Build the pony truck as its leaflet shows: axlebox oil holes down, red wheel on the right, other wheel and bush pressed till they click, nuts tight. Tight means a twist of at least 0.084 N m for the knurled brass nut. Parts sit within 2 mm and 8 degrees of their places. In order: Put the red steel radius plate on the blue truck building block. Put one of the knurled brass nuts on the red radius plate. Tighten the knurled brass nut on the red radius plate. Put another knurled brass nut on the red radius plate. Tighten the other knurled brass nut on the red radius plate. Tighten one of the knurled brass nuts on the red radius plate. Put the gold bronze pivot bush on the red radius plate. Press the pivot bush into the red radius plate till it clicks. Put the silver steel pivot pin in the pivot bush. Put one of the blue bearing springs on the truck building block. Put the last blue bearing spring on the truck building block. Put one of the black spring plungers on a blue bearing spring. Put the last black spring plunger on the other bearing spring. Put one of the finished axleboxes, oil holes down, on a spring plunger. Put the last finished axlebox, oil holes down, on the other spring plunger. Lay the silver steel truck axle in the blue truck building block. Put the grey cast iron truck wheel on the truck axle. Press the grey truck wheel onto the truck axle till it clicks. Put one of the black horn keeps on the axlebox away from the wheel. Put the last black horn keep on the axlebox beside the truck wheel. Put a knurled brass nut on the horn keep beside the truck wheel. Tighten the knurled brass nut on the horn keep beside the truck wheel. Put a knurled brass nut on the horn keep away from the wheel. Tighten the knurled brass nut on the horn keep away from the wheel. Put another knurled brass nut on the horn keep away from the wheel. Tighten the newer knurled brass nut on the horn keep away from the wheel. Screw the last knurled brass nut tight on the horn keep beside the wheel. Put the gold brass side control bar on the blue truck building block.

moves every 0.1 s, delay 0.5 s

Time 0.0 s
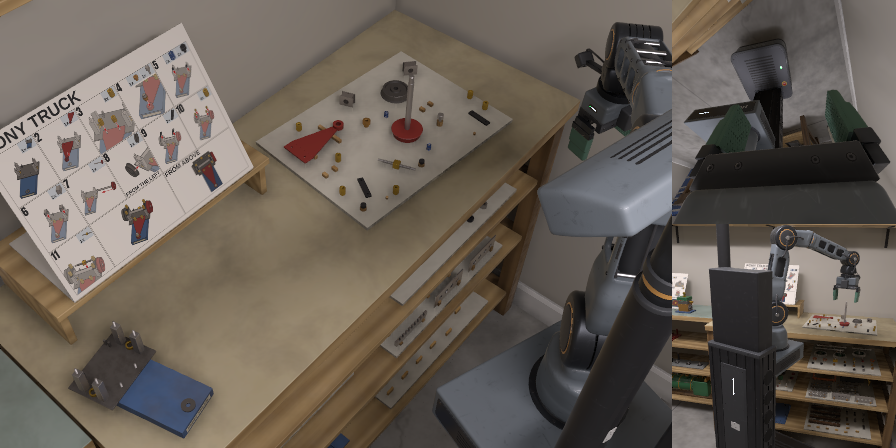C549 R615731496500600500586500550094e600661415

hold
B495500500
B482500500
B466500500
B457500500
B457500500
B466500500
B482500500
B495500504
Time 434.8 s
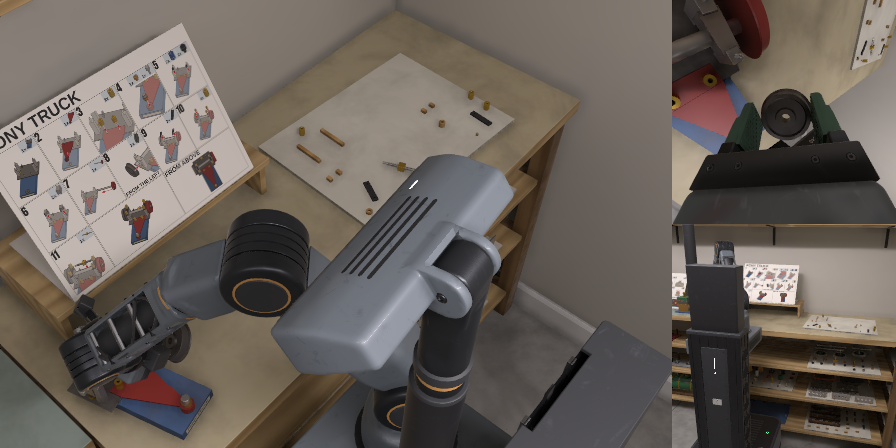C549 R434768423530572562546432557060e481675388

R516508518505523518500
R516508518505523518500
R515509519505523518500
R514509519505523517500
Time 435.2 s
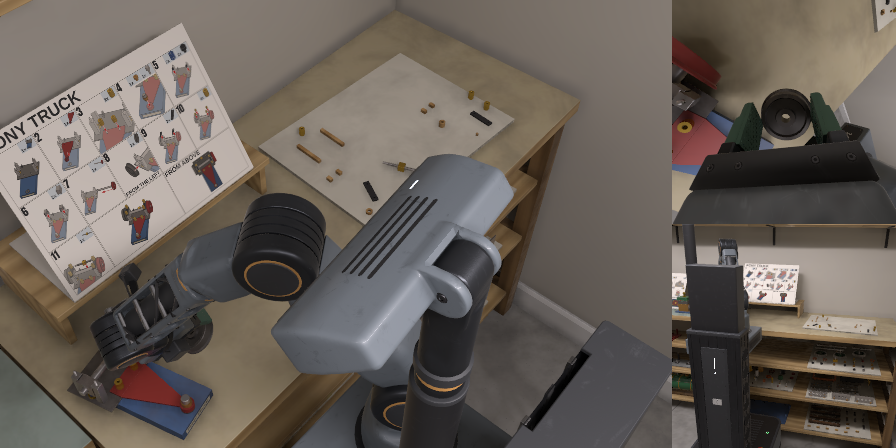C549 R441771431529576559578446531060e486673392

R514511519505523516500
R514513519504521515500
R513516518503516511500
R511517516502511508500
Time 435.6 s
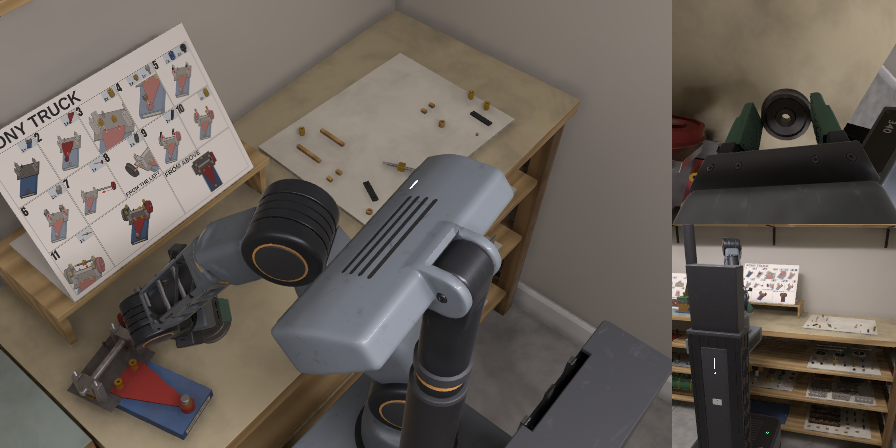C549 R448775439527579555595468498060e488672396

R507515510501506504500
R504511506
R502509502
R501508501
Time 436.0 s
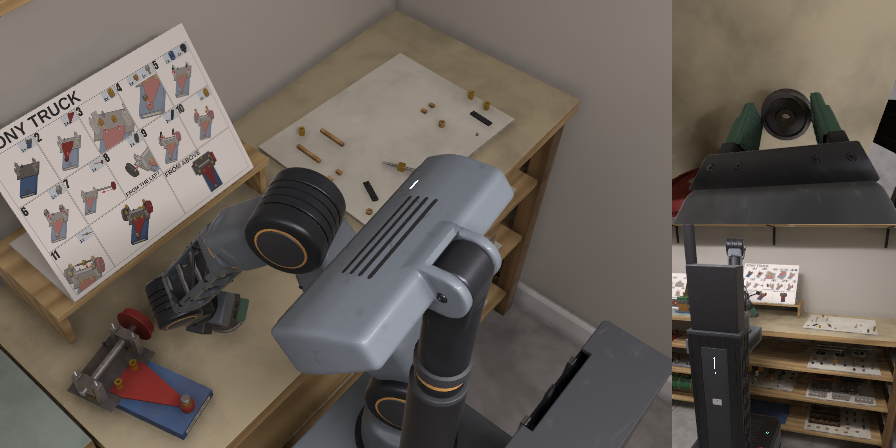C549 R454780447525582552594493465060e489672401

R500507500
R500505499
hold
hold
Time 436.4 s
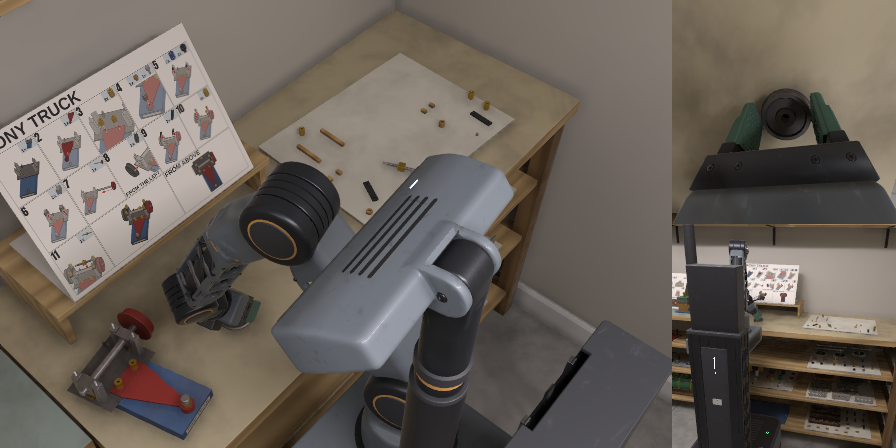C549 R458787452525583550590500456060e487675406

R500504500499500500518
hold
hold
hold
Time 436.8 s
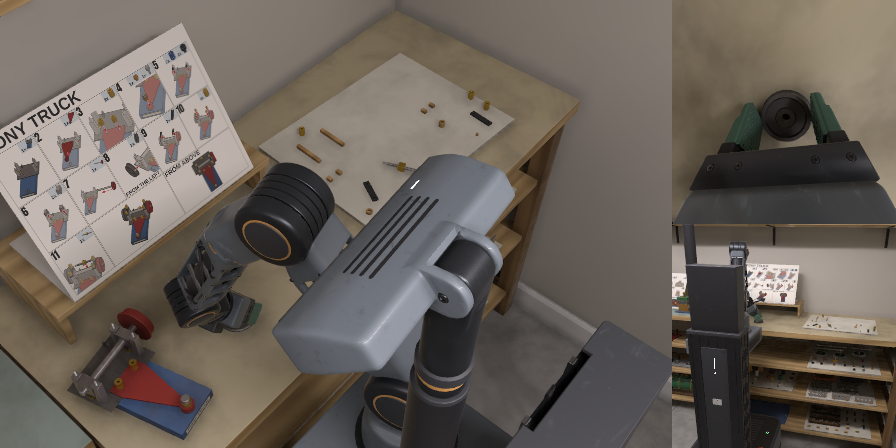C549 R458789452525583551590500456060e485676407

hold
hold
hold
hold
R500496500
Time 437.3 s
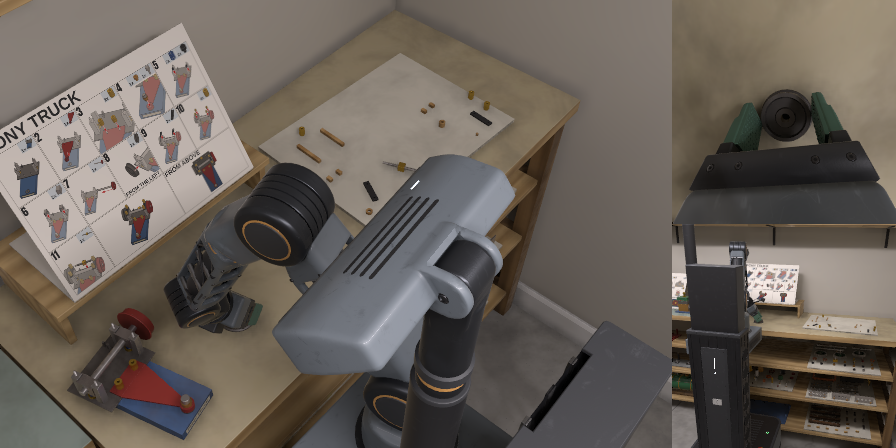C549 R458790452525583550590500456067e485676407

R499490499
R495481496499500501500
R488473492496500502460
R476466485492500504460
R464464478488500506460
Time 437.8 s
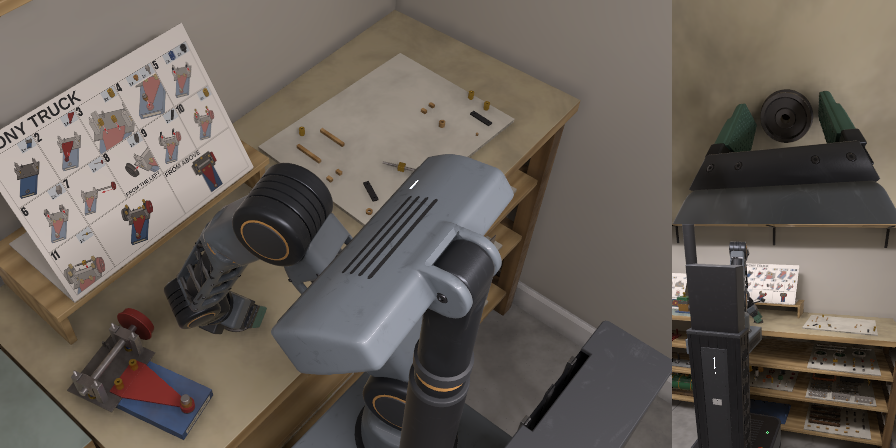C549 R458790452525583550590500456078e485676407

R454466471485500507500
R448470467483500508500
R444476464483499509460
R443484463483499509464
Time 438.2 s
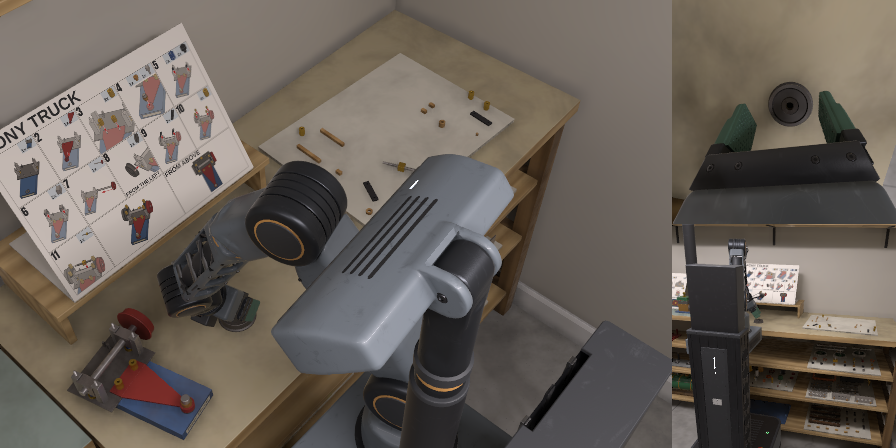C549 R455781450523585547590500456078e489673404

R445497464483500508500
R450509468485500507500
R462521476488500506500
R476526484492500504500
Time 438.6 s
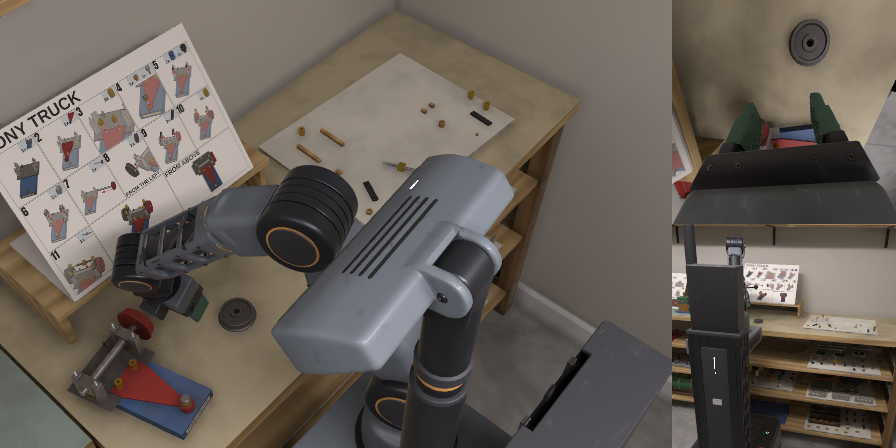C549 R435767437513595528590500456055e493670399

R488523492496500502500
R495515497
R499507500499500501500
hold
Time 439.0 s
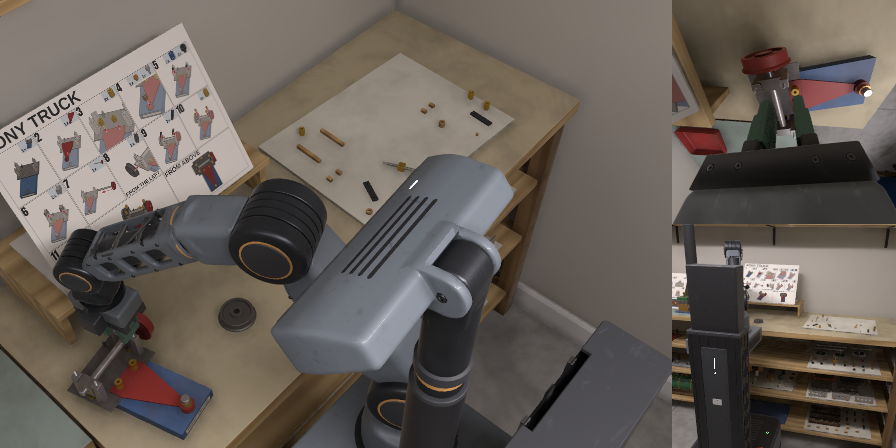C549 R413767423502600506590501456024e484675399

hold
hold
hold
R500503500
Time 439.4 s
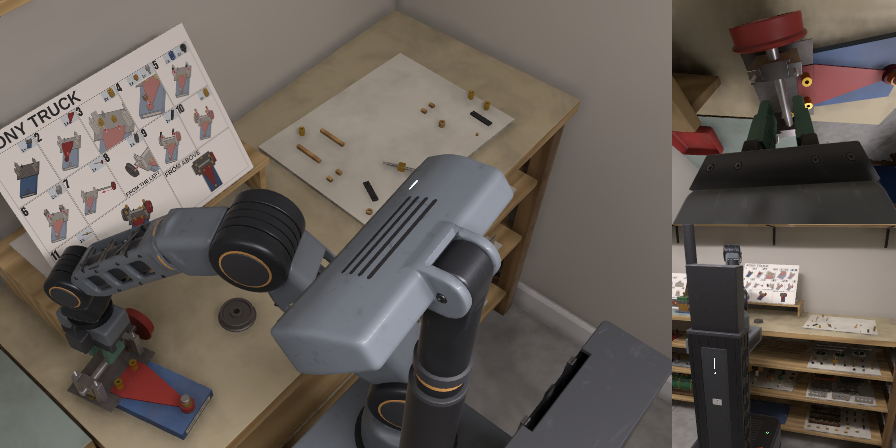C549 R408775420500600501590500456024e478680400

R500505500
R500509500
R500511501
R500513501
R501512500
R501509500
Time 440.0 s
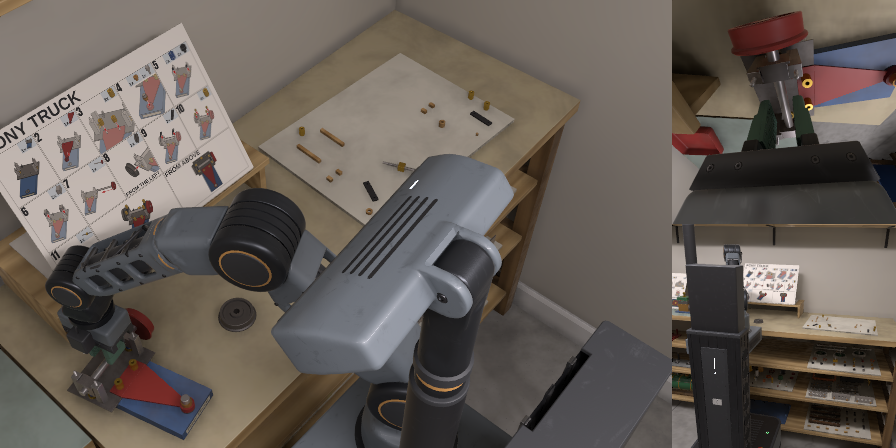C549 R408775421499600500590501456024e477680400

R500506500
hold
R500501500
R500500500501500500476
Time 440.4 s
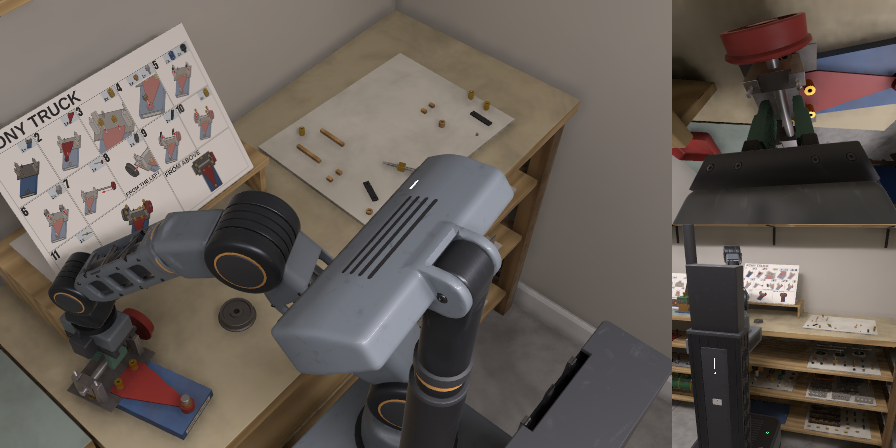C549 R408779421499600500590501456024e476682401

hold
hold
hold
hold
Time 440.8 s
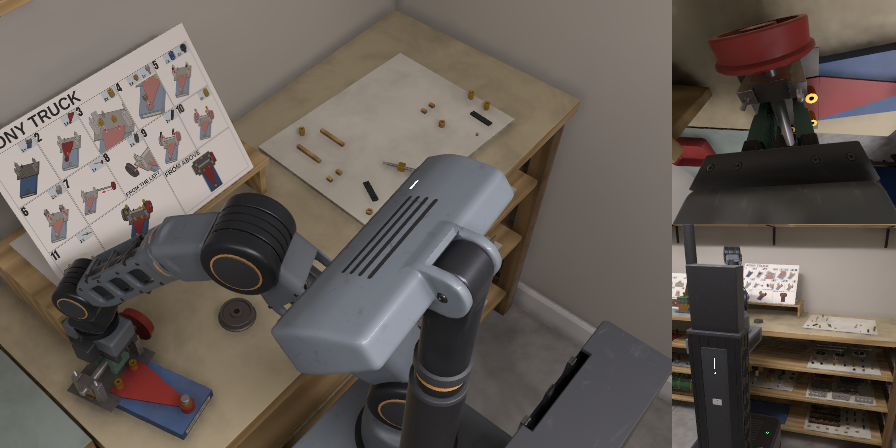C549 R408783421500600500590501456024e475683401

hold
hold
R500500499
R499500497
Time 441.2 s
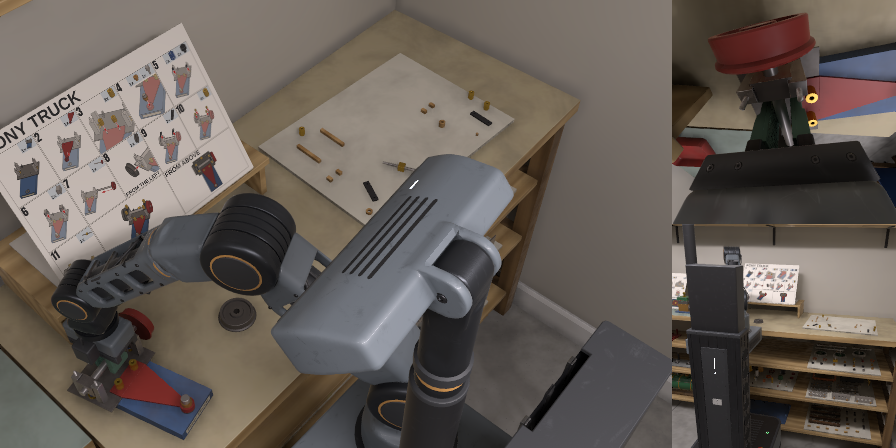C549 R408783421500600501590501456014e475683401

R498500495
R498500493
R498500494
R498500495
hold
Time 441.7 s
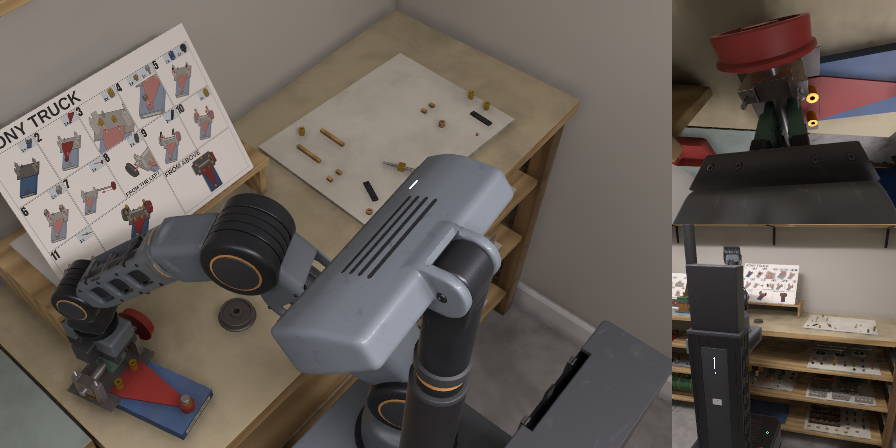C549 R408783421499600501590501456012e475683401

R500500499499500500512
hold
hold
hold
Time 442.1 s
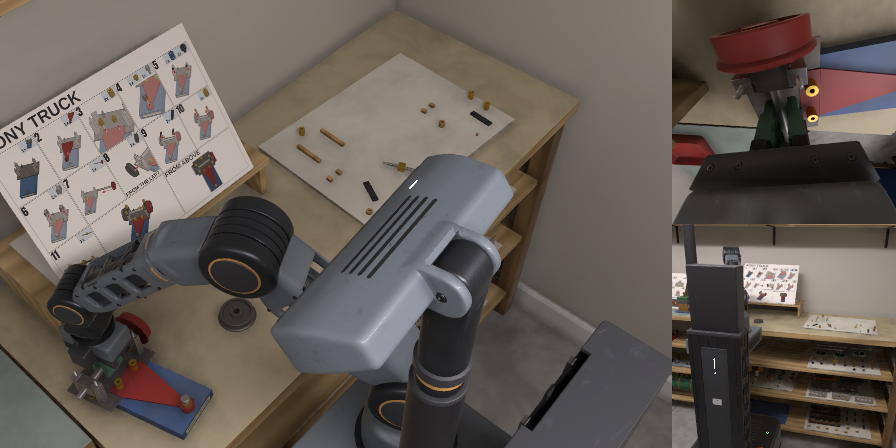C549 R407783418499600501590501456012e474683400

hold
hold
hold
hold
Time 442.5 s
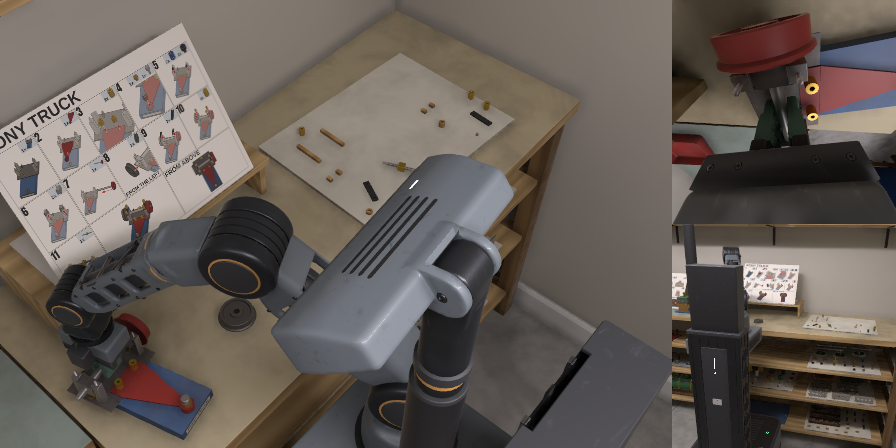C549 R407783418500600501590501456012e474684400

R500495500
R500489500
R502479501501500500500
R505472504503499500540
R514467510507497498540
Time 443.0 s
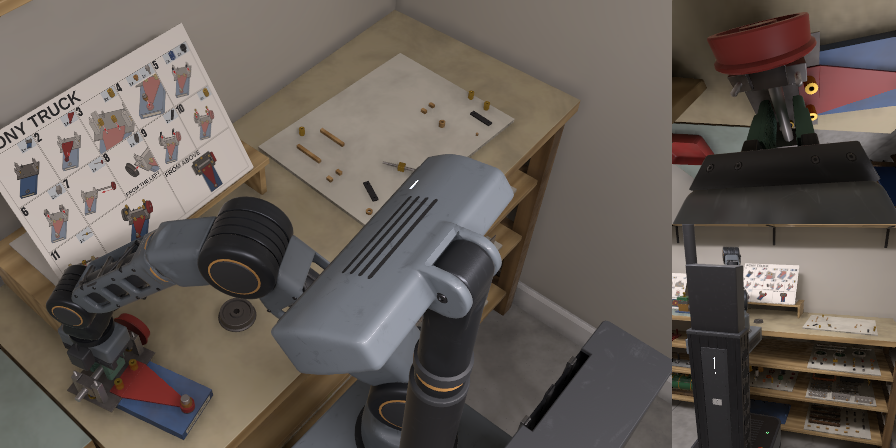C549 R407783418500600500590501456024e474684400

R524468517510495497540
R536477525513494496540
R545489532516493496540
R550502536517493495540
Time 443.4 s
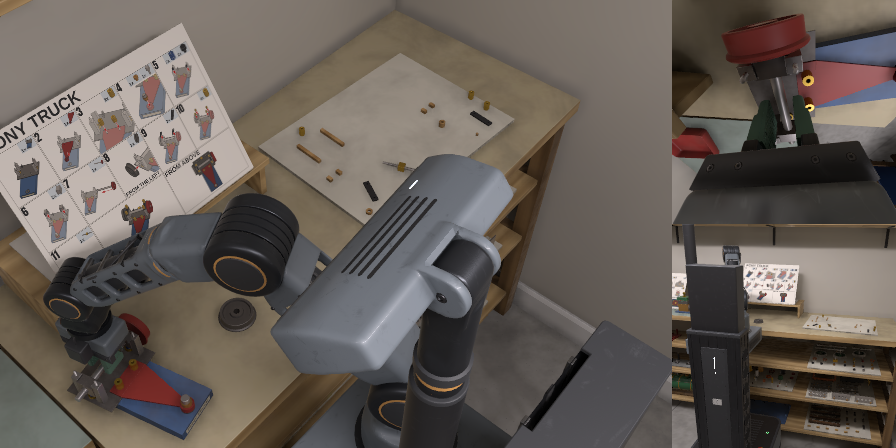C549 R407777418499600501590501456024e476681399

R551510536516493494500
R550517534516494494500
R547521532516494494500
R542524529514494494500
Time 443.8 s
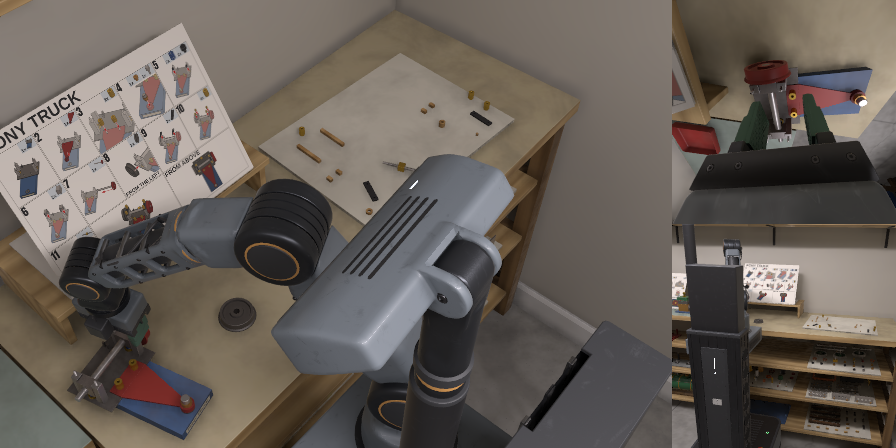C549 R417766425502599514593503462044e486673397

R537525525512495495500
R529524520509496496500
R522523514506498497500
R514518509503499498500
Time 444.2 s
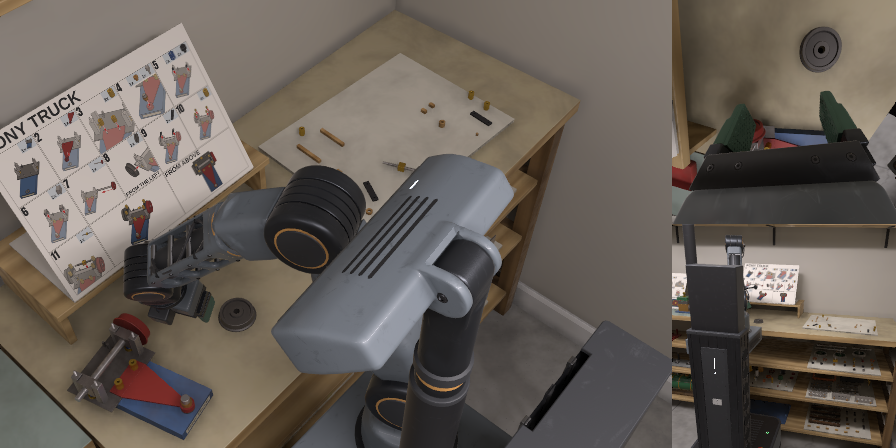C549 R440770441507591540596504474084e495668398

R507512504
hold
R501502500
hold
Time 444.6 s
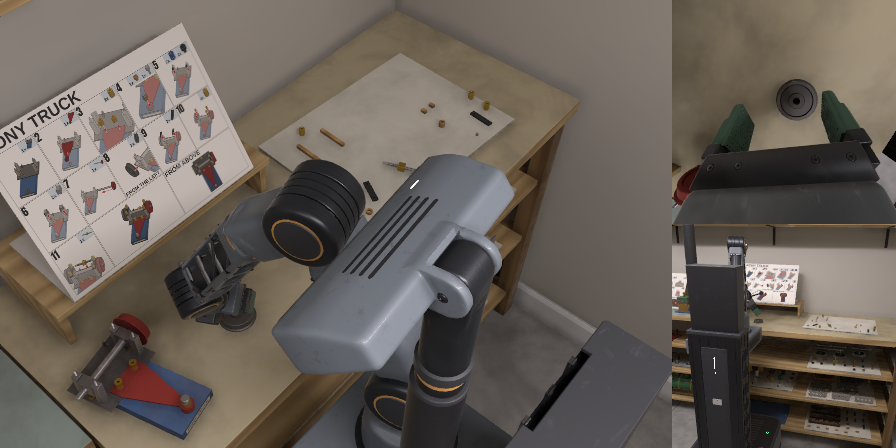C549 R454780450510584554598501481084e495669401

hold
hold
R500499501
R501498502
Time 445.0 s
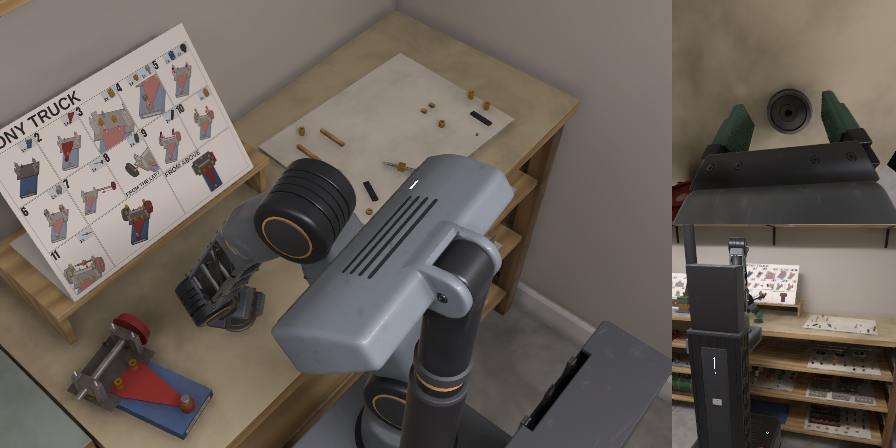C549 R457784452511583555598500481084e492671404

R502498504
R503500505
R502501504
R501502503
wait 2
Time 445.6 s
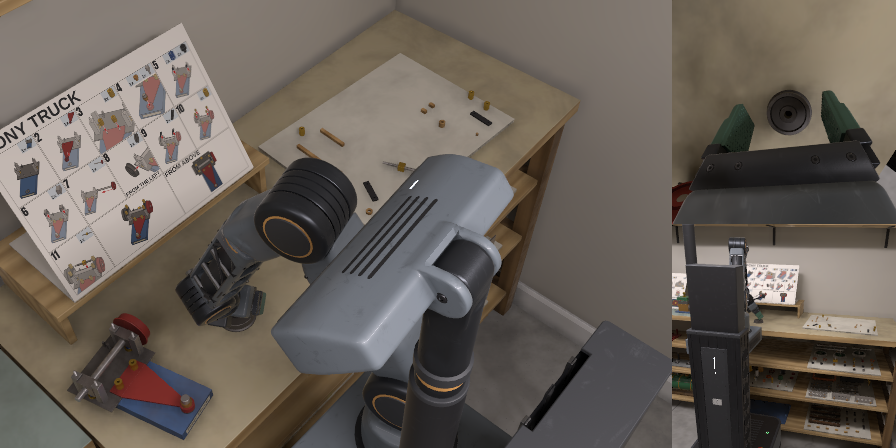C549 R457784452511583555598500481084e492671404

hold
hold
hold
R500504500
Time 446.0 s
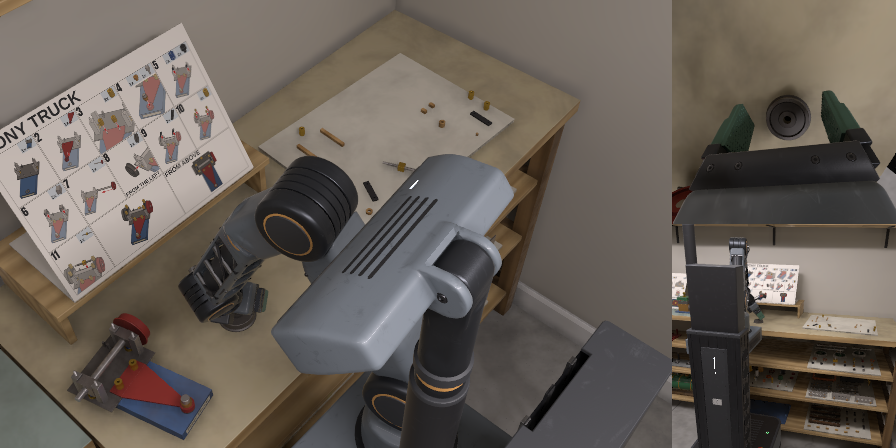C549 R458784454511583555598500481084e492671405

R500507500
R500511500
R500513500
R500511500
R499506500
R500503500
hold
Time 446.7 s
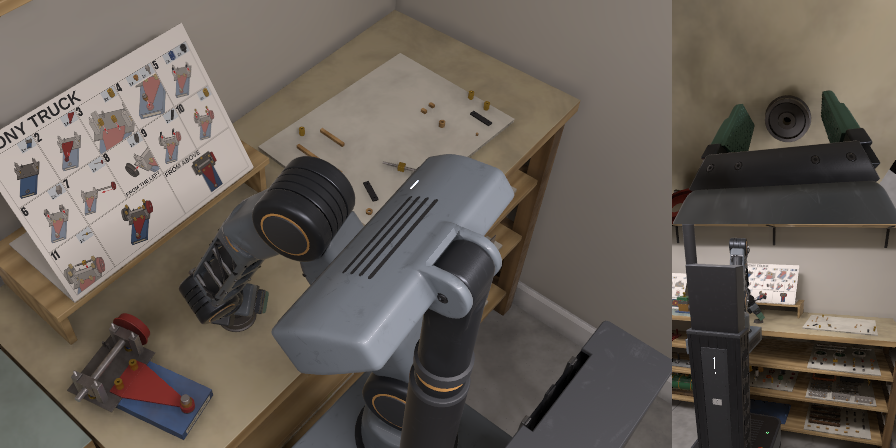C549 R458786454511583555598500481084e491672405

hold
hold
R500499500501500500460
R500499500501500500460
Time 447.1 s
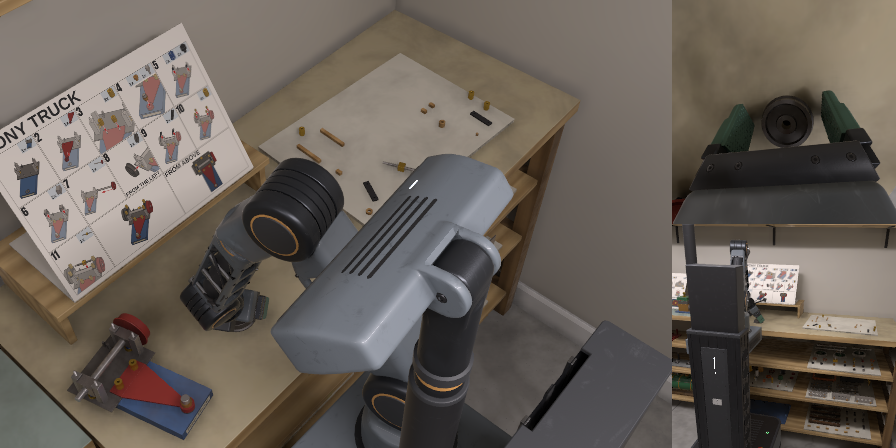C549 R458790454511583555598500481084e488674407

R500500500500500500460
hold
R500500500500500500460
R500500500500500500460
R500501500500500500460
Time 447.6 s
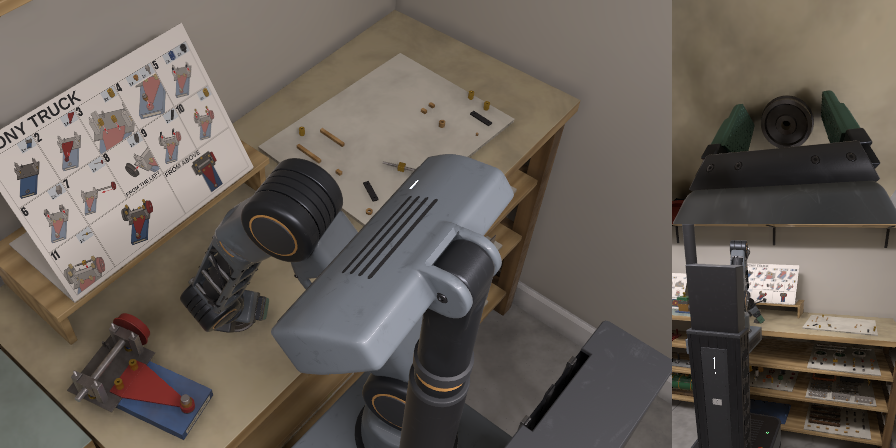C549 R458790454511582556598500481084e488675407

R500500500500500500490
R500500500500500500490
R500500500500500500490
hold
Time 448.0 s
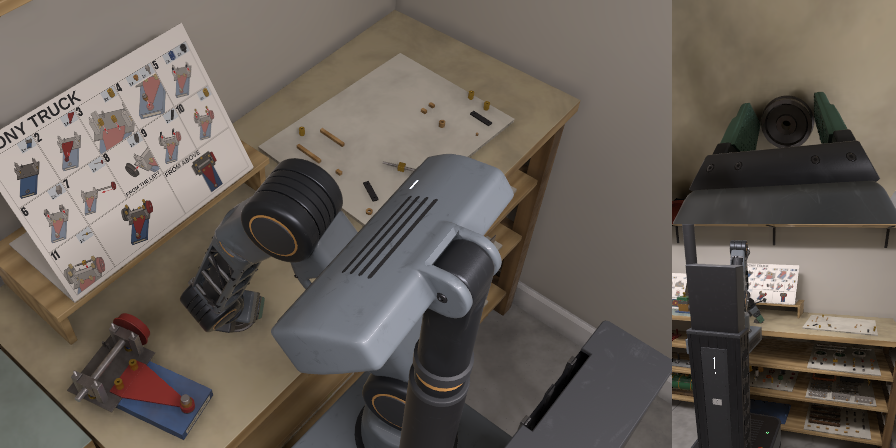C549 R458790454511582556598500481060e488674407

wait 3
R500497500
R500492499
R499480496500498498500
R498470491500494495500
R496462483500488490500
R495459476499483486500
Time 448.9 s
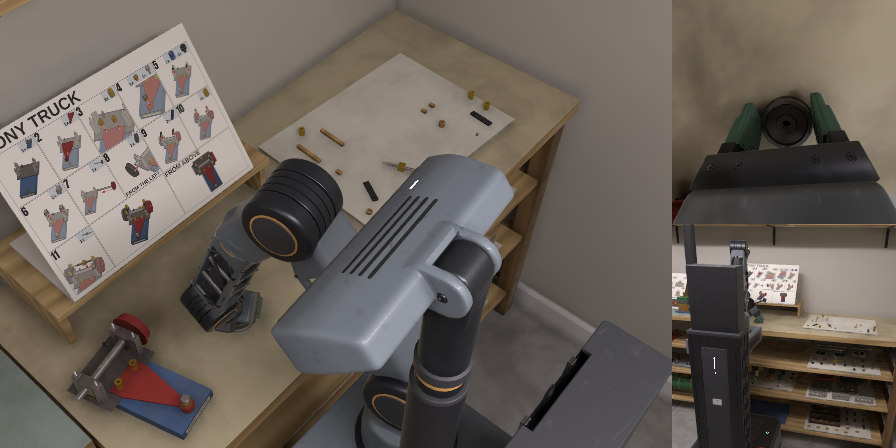C549 R458790454511582556598500481060e488674407

R493461471499480483500
R491465468499479481500
R488468466499478479500
R486470464498478479500
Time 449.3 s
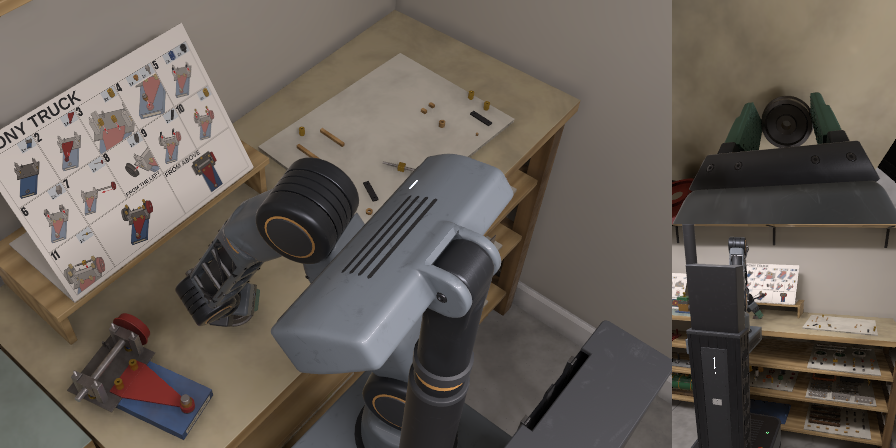C549 R457781451511582556599495487060e493671403

R485472463498478479500
R484474462498478479500
R481476461498478479500
R479478461497479478500
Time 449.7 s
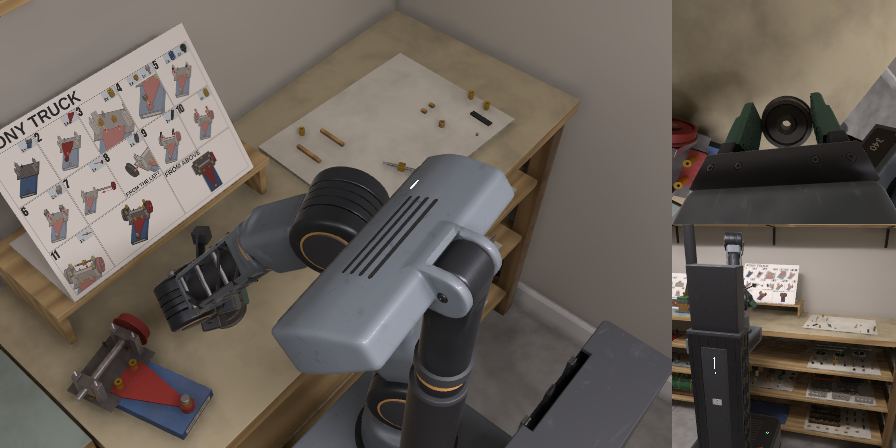C549 R454765439515579559594471516060e502665394

R478480462497479478500
R476481463497479478500
R474483463496479478500
R472486463496480478500
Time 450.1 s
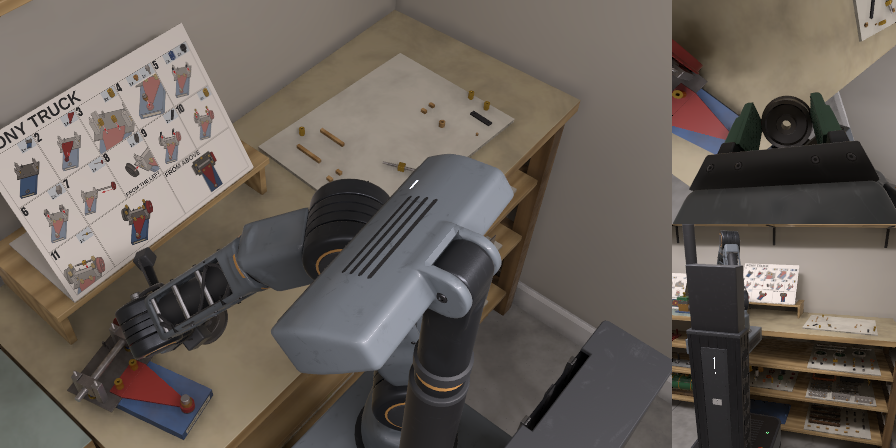C549 R447754423519576562571446544060e505664388

R469489464496480477500
R467491465496480477500
R465496468496481477500
R463500471495481478500
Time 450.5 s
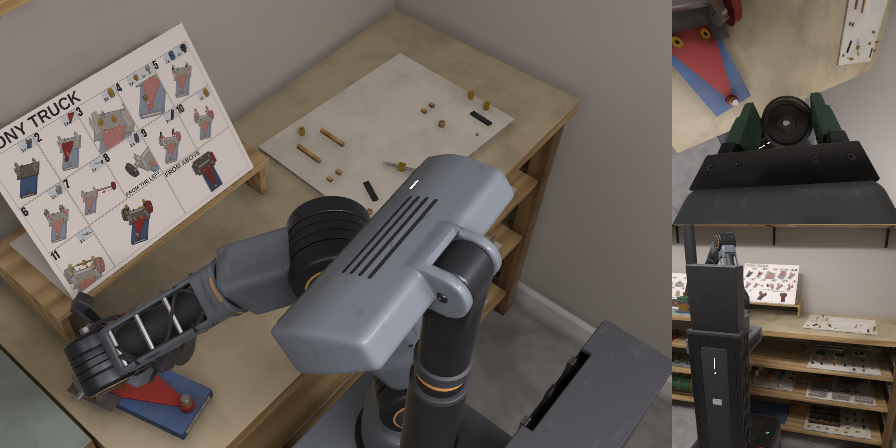C549 R438746407523572565535431564060e500665383

R461506476495481477500
R461513480495481477500
R462521487495482477500
R464528494494482477500
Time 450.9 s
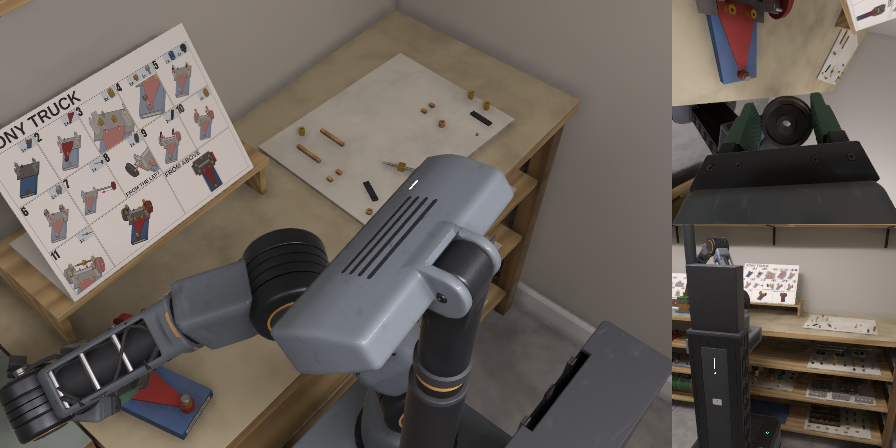C549 R425741392527569568492432573060e488671377

R470535502494482476500
R476539508494482476500
R483542513494483477500
R489543517494485479500
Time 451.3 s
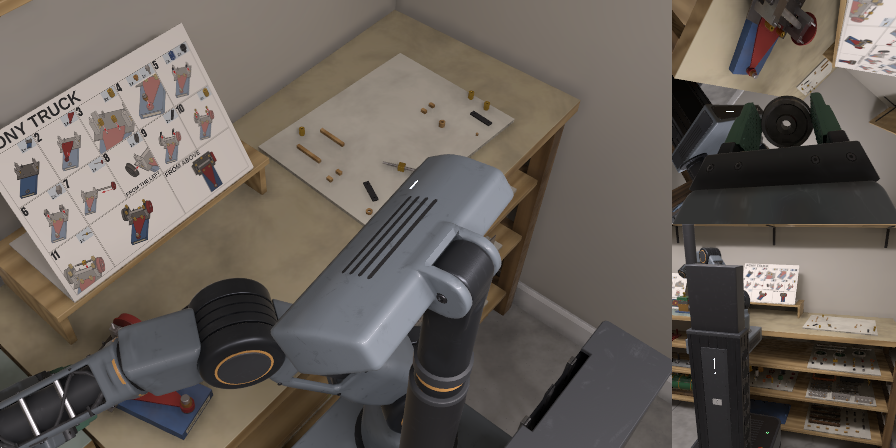C549 R408745383531564570452447570060e473685370

R494543518495488483500
R498540518497491487500
R500533516498495493500
R502526513499498497500
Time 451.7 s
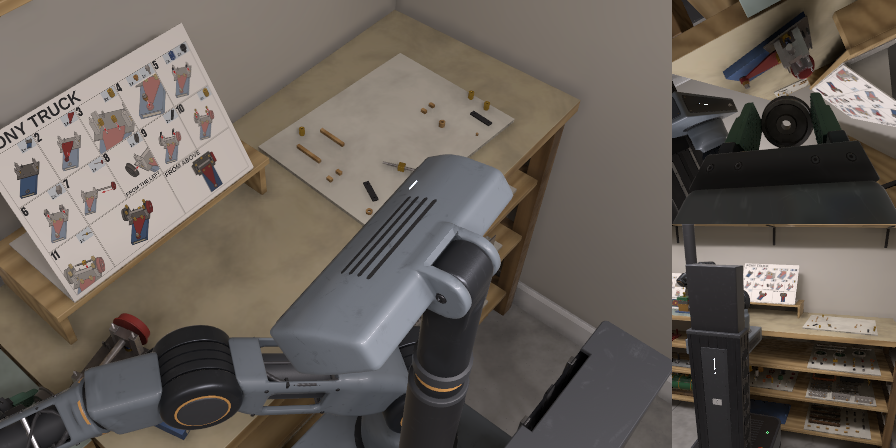C549 R397759384534560572421476557060e460704367

R502517508
R501511505
hold
R500500501
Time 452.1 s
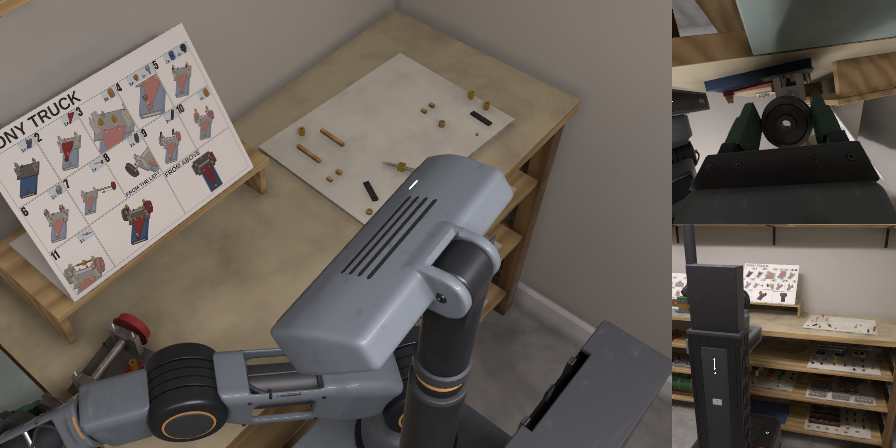C549 R395777391536556574410499544060e454717369

hold
R501499500
hold
hold
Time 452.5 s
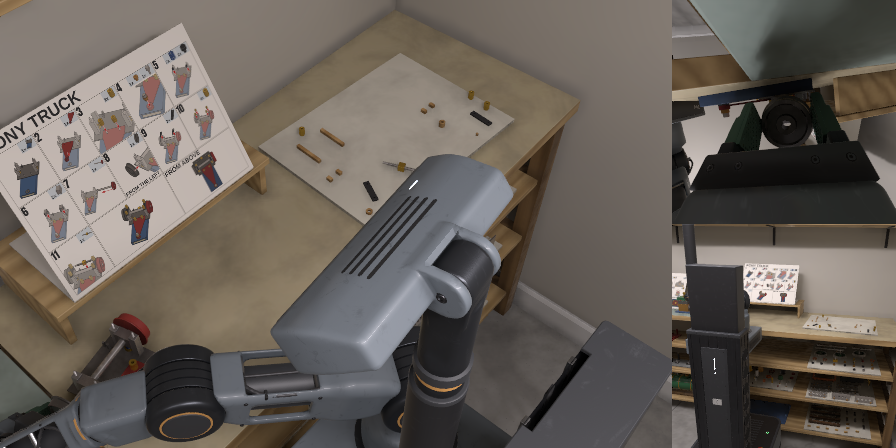C549 R395784394536557574410501544060e453721371

hold
R501499501
R501499503
R502499505
R503499506
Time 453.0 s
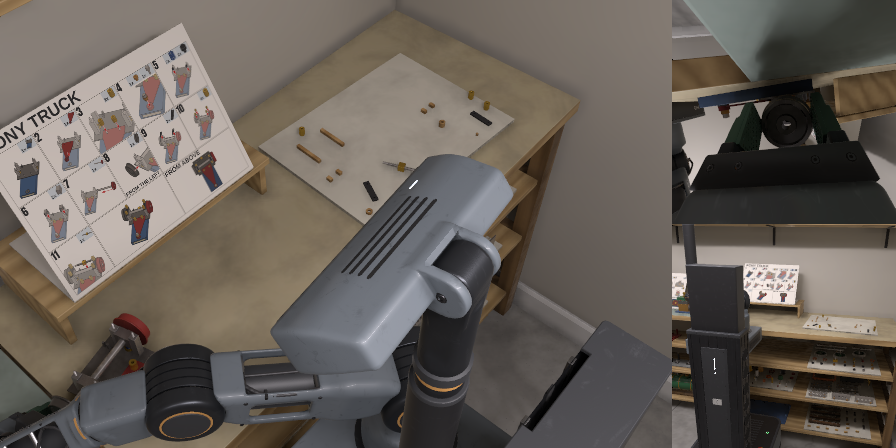C549 R395784394536557574410500544060e453721371

R504499505
R503499504
R502498503
R501499503
R500499503
